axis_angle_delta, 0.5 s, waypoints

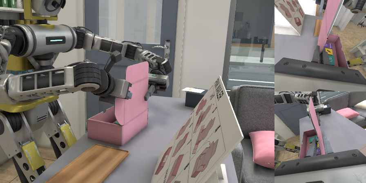R 519 -164 178, 3 91 -42, 100 -4 0, 22. L 517 10 128, -4 -90 -43, -100 4 0, 6. Base. Camera 879 -879 392, -39 89 -25, 91 41 3

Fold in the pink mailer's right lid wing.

right position: 2.4 -7.1 2.2; rotation: -0.02 -1.00 -0.03 0.2; gripper: 0.0
left position: 0.0 0.0 0.0; rotation: -0.69 0.24 0.68 0.4; gripper: 0.0
base: 0.0 0.0 0.0
